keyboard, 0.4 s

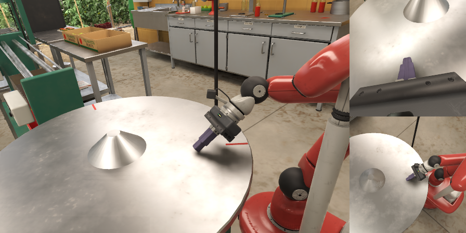R 33 416 572, -74 63 -22, -28 0 96, 0. Camera 1292, -4 48 88, 100 8 0

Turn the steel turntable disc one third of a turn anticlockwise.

> a8 w89 e8
